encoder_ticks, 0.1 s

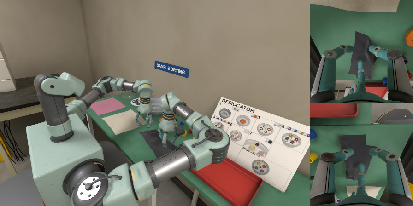R joints 104 24 -88 103 -115 116 72, 459 -70 84, 0 0 -100, -86 51 0, 44, tips 0 -31 147, 26 15 147, -26 15 146. L joints 105 33 -90 104 -115 116 64, 471 136 84, 0 0 -100, 86 52 0, 44, tips 0 30 147, 26 -15 146, -26 -15 146. Torso joints 246. Base. Camera -9 -499 616, 59 68 -44, 76 -65 3
3226,2321,1050,3223,735,3369,2867,44,0,-31,147,26,15,147,-26,15,146,3240,2423,1023,3234,742,3367,2780,44,0,30,147,26,-15,146,-26,-15,146,246,0,0,2048

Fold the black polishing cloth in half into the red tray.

3234,2320,1050,3257,753,3357,2788,45,0,-30,147,25,15,147,-27,15,147,3250,2434,1018,3266,758,3357,2691,44,0,30,147,26,-16,147,-26,-16,146,246,0,0,2048
